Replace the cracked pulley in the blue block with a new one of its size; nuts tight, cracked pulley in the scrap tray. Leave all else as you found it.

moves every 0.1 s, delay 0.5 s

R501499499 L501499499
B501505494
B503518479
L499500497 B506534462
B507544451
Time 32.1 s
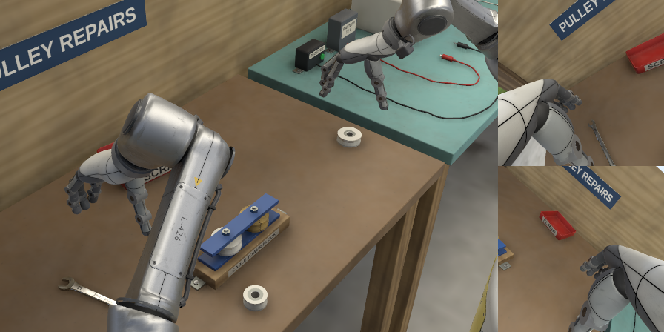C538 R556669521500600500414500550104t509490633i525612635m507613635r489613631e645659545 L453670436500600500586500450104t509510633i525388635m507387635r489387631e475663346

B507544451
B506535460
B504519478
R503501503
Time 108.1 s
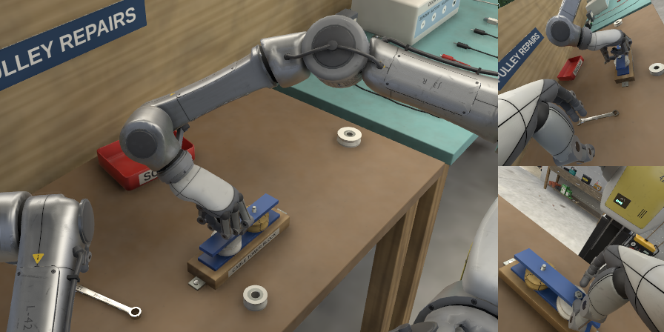C538 R494699458513599508577495437012t516530622i518571623m507547580r489544571e544621483 L440674405500600500492500400047t513481634i526418635m506418635r489456571e463648301

R503499501499554502500
R503500501499555502500
R503500501499555502500
R503500500499554501500
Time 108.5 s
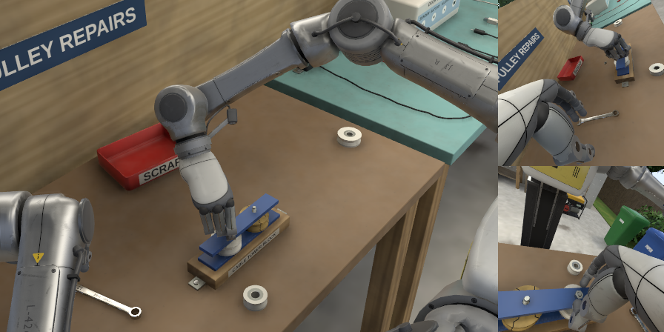C538 R494700458515599497510496401012t516530622i518571623m507547580r489544571e560616500 L440674405500600500492500400047t513481634i526418635m506418635r489456571e463648300

R502500499499554501500
R502500499500551501500
R503500500501533501500
R503499501
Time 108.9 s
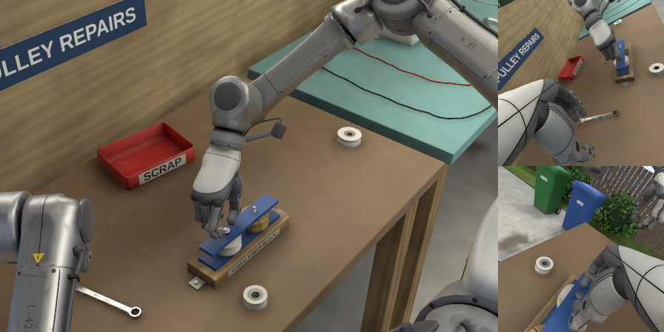C538 R494700458508599488437496423012t516530622i518571623m507547580r489544571e576608510 L440674405500600500492500400047t513481634i526418635m506418635r489456571e463648300

R502499501501502501500
hold
hold
hold
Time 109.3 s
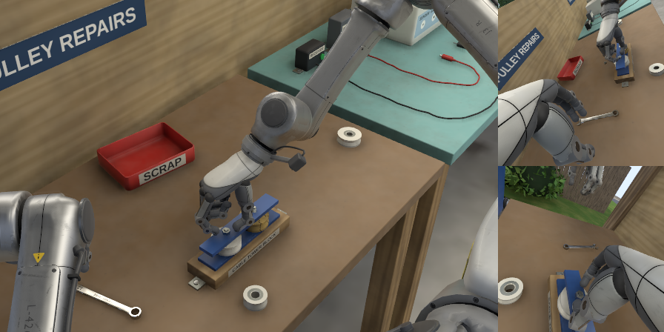C538 R494701458498599485401495485012t516530622i518571623m507547580r489544571e577596506 L440674405500600500492500400047t513481634i526418635m506418635r489456571e463648301

hold
hold
R501499500
hold
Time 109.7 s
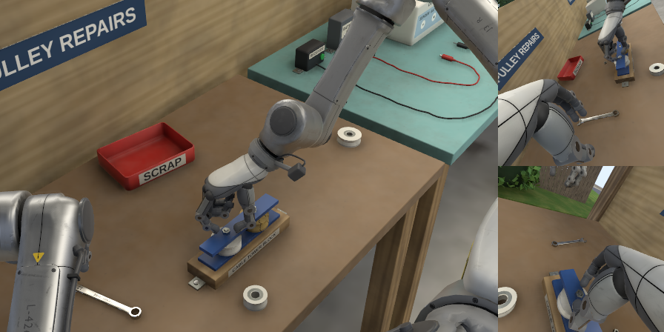C538 R494701458496599486401495490012t516530622i518571623m507547580r489544571e577595505 L440674405500600500492500400047t513481634i526418635m506418635r489456571e463648301

hold
Rt501504500i500497501
Rt501505500i500496501
Rt501505500i501495500
Rt501505500i501494500
Rt501505500i501494500
Rt501505500i500495500
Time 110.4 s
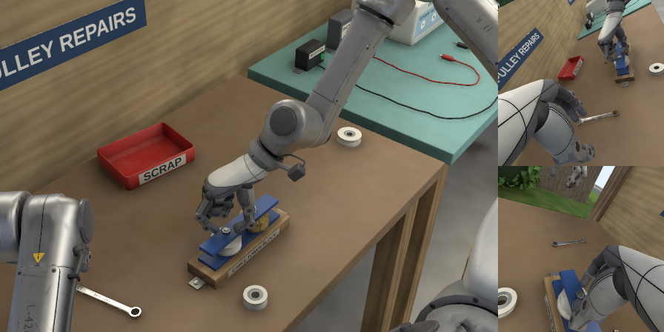C538 R494700458496599486401495490012t516531622i518571623m507547580r489544571e577595505 L440674405500600500492500400047t513481634i526418635m506418635r489456571e463648301

Rt500503499i500497498
Rt500505498i500496497m500500497r500500498
R501500499500488500500r500500497
R500499500500468500500t500506498i501494498m500500496r500500497
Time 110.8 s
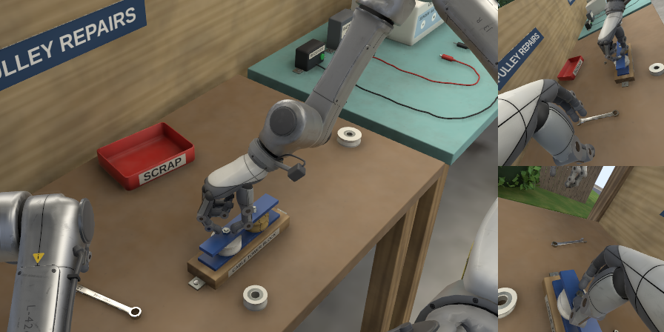C538 R494700458496599486401495490002t517537622i519564624m507547580r489544571e577595505 L440674405500600500492500400047t513481634i526418635m506418635r489456571e463648301

R500500501500453500500t501507498m500500497r500500497
R500500502500447500500t501508498i501494498m500500497r500500497
R499500501499446500500t501509497i501494497m500500497r500501497
R499500501499447500500t501509497m500500497r500501497
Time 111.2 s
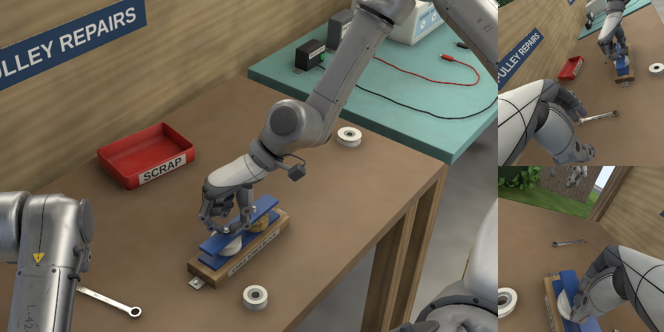C538 R494700458497599486402495483000t518539622i519562623m507547577r489544569e578596506 L440674405500600500492500400047t513481634i526418635m506418635r489456571e463648301

R499500500500447500500t501509497m500500497r500501497
R499500500500447500500e453520468
R499500499500446499500t501508496m500500497r500501498
R499500498500446499500t500508497m500501497r500501498
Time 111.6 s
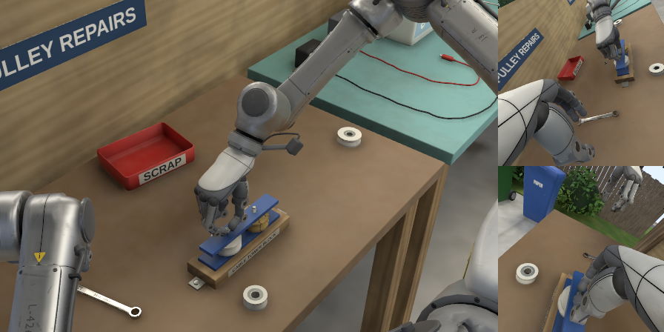C538 R494700458507599488437495422000t518538623i519561624m507547573r489544565e575609510 L440674405500600500492500400047t513481634i526418635m506418635r489456571e463648301

R500500498501446500500
R501500498501446500500
R501500498501447499500
R501500498501447499500
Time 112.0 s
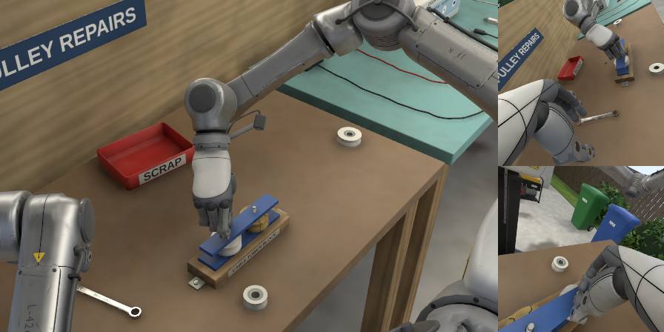C538 R494700458514599496510494401000t518539623i519562623m507547570r489545562e558618499 L440674405500600500492500400047t513481634i526418635m506418635r489456571e463648301

R502500498501446500500e480492460
R502500498501446500500
R502500498501446500500t500508497r500501500
R503500499501446500500e496472475
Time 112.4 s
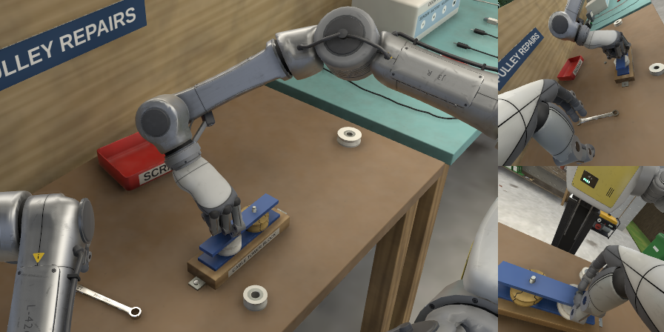C538 R494700458513599506576494436000t518539623i519562623m507548568r489546560e543622482 L440674405500600500492500400047t513481634i526418635m506418635r489456571e463648301

R503500499501446500500t500508497
R503500499501446499500t500508497
R502500500500447499500t500508497
R502500500500447500500t500508497
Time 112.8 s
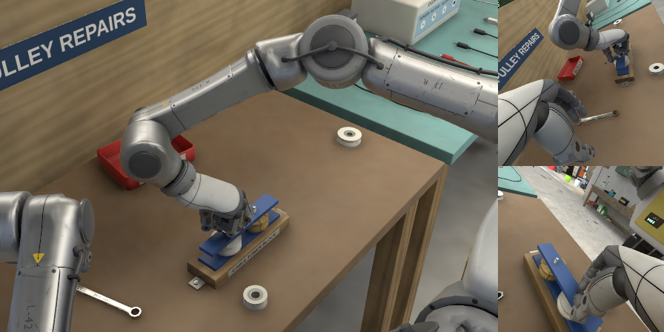C538 R494700458504599514600495508000t518539623i519563623m507548568r489546560e538615469 L440674405500600500492500400047t513481634i526418635m506418635r489456571e463648301

R502500501500446500500t500508497
R502500501500447499500t500508497i501493498e517472507
R502500501500447499500t500508497
R502500501500447500500t500508497
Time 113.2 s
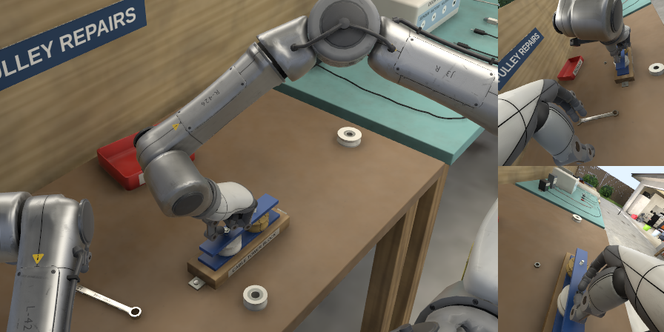C538 R494700458493599513565494576000t518540622i519563623m507548568r489547560e540601464 L440674405500600500492500400047t513481634i526418635m506418635r489456571e463648301

R502500501500447500500t500508497
R501500501500448500500t500508496e525488529
R502500501500458500500t500504499i501497499
R502500501500475500500t500501500i500501500
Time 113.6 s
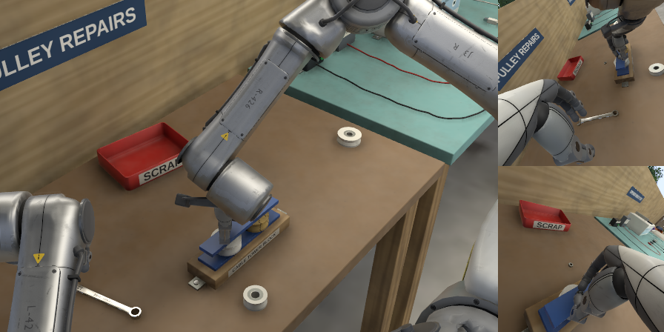C538 R494700458486599505493494600000t518539623i519562624m507548568r489547560e548589467 L440674405500600500492500400047t513481634i526418635m506418635r489456571e463648301

R501500500500503500500t500499500
R501499499500533500500i500501500e481506479
R501498499500551500500t500498500i500502500
R501497498500557500500t500498500m500500501
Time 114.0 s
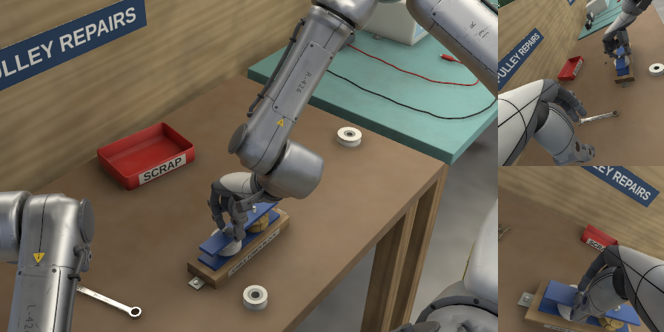C538 R494700458486599494428494569000t518539622i519562624m507548568r489547560e558583478 L440674405500600500492500400047t513481634i526418635m506418635r489456571e463648301

R501498499500558500500t499495500i499505500m500499506r500498505e473522474
R501498499500558500500t499493500i499507500r500497507
R501498499500558500500m500500507r500497507
R501499499500559500500m499500506r500499505
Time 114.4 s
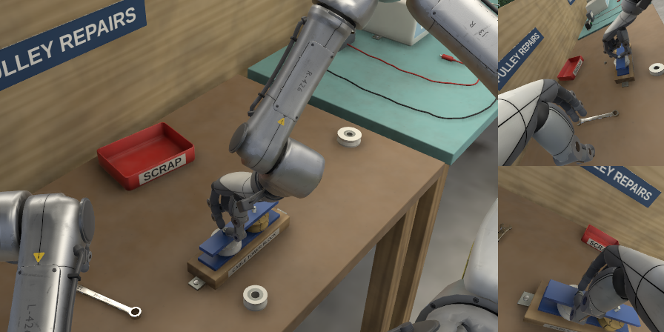C538 R494700458485599499454494589002t518538623i519564624m507548568r489547560e553585472 L440674405500600500492500400047t513481634i526418635m506418635r489456571e463648301

R500499499499558500500m499500505r500500504
R500500499499558500500
R501500500499558500500m500500502e489538506
R501499500500558500500
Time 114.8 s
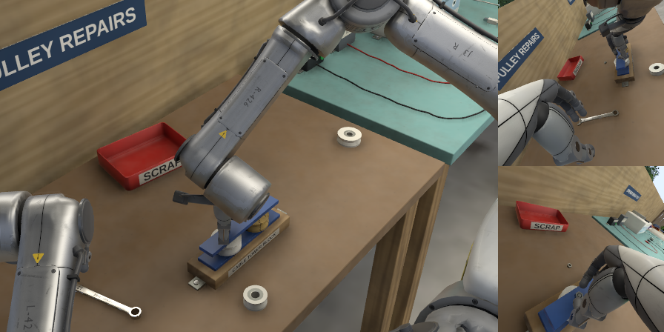C538 R494699458489599510535494593011t517532623i518571624m507547575r489544567e544594464 L440674405500600500492500400047t513481634i526418635m506418635r489456571e463648301

R500499500500558500500
R501499501499558500500
R501499502499557500500
R501499502499558500500
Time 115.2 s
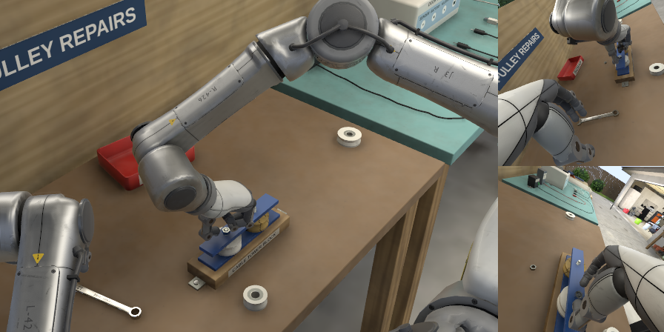C538 R494699458500599515593495536013t516531623i518572624m506547579r489544571e538609466 L440674405500600500492500400047t513481634i526418635m506418635r489456571e463648301

R502499502499558500500e524505541
R502498502499558501500
R502498501499558501500
R502498501498558501500
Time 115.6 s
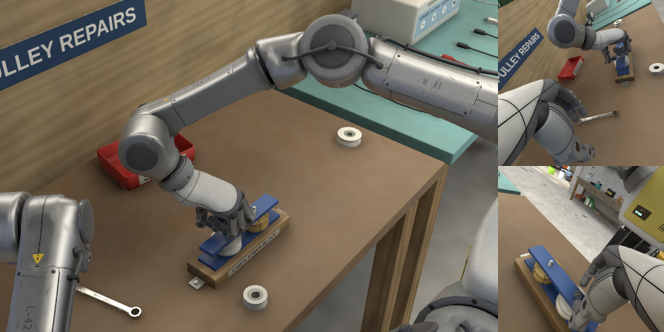C538 R494699458511599511590495456013t516531623i518572624m506547580r489544571e541620476 L440674405500600500492500400047t513481634i526418635m506418635r489456571e463648301

R502498502498559501500e547484541
R503498502498559501500
R503499501499558501500
R503500500499558501500
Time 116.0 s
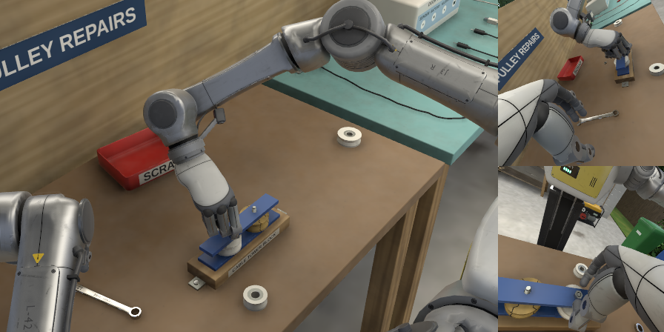C538 R494699458515599500528496404013t516531623i518572624m506547580r489544571e554618494 L440674405500600500492500400047t513481634i526418635m506418635r489456571e463648301

R502500500499558501500
R502500500499558501500
R502499500499546501500
R503499501500524501500
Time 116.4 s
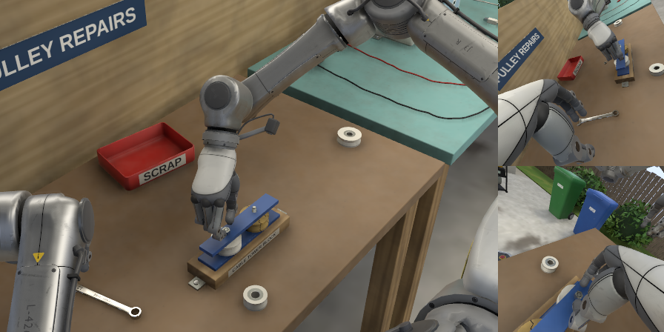C538 R494700458509599490447496415013t516531623i518572624m506547580r489544571e572610508 L440674405500600500492500400047t513481634i526418635m506418635r489456571e463648300

hold
hold
hold
R501499500
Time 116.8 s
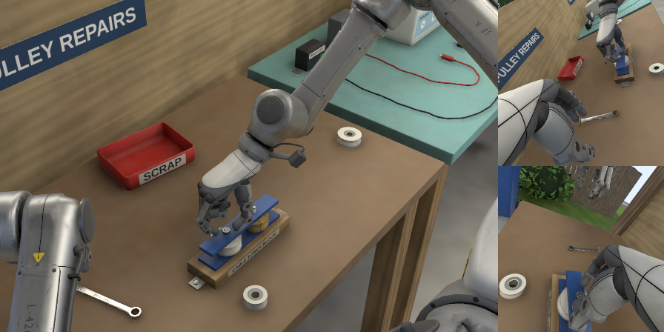C538 R494700458499599485403495476013t516531623i518572624m506547580r489544571e578597507 L440674405500600500492500400047t513481634i526418635m506418635r489456571e463648300

Rt501502500i500498500
Rt501506500i500495500
hold
Rt501506500i501495500
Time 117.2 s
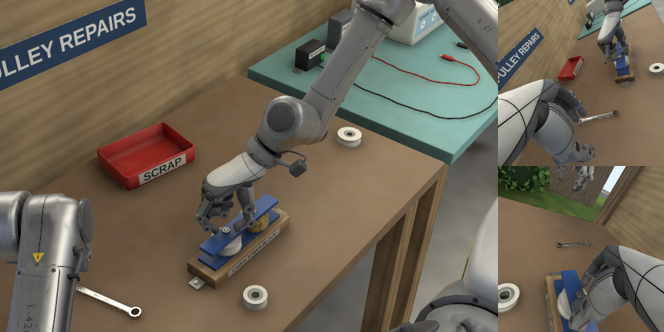C538 R494700458497599486402495482013t516531623i518572624m506547580r489544571e578596507 L440674405500600500492500400047t513481634i526418635m506418635r489456571e463648301

Rt501506500i501495500
Ri501495500
Rt500501500i500497500
Rt500504498i500498498m500500499r500500499
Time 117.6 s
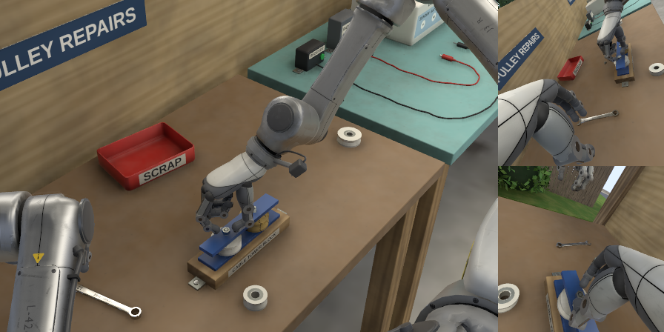C538 R494700458497599486402495482006t517535623i518568624m507547580r489544571e578596506 L440674405500600500492500400047t513481634i526418635m506418635r489456571e463648301

R500500499500496500500t500506498i500497498m500500497r500500497
R500500499500477500500i500497498m500500496
R500499500500457500500i500497499r500500497
R499500501500446500500t501508498i501496499m500500497r500500497
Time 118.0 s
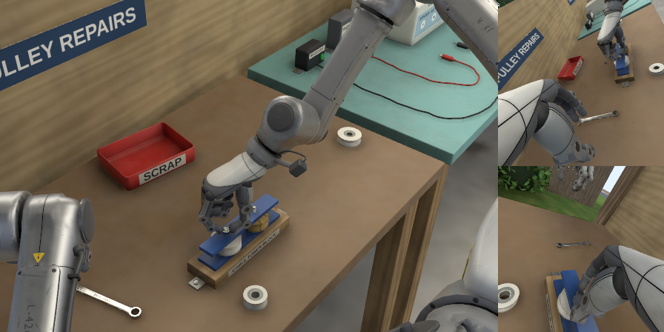C538 R494700458497599486402495482000t518539623i519563624m507547580r489544571e578596506 L440674405500600500492500400047t513481634i526418635m506418635r489456571e463648301

R499500501499443500500t501508497i501495498m500500497r500500497
R499500500499443500500t501509497m500500497r500501497
R499500499500443500500t501509496m500500497r500501497
R499500498500443500500t501509496m500500497r500501497
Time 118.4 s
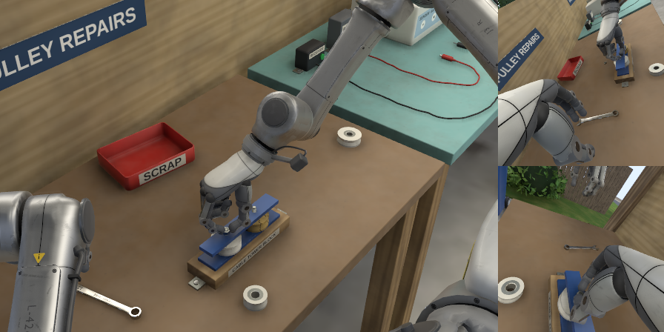C538 R494700458502599486412495452000t518539623i519562623m507547576r489544568e579602510 L441674405500600500492500400047t513481634i526418635m506418635r489456571e463648301

R500500498500443499500t501509496i501494497m500500497r500501497
R500500498500443499500t501509497m500500497
R501500497501443499500
R501500497501443500500t501508497m500501498r500501499e463508449
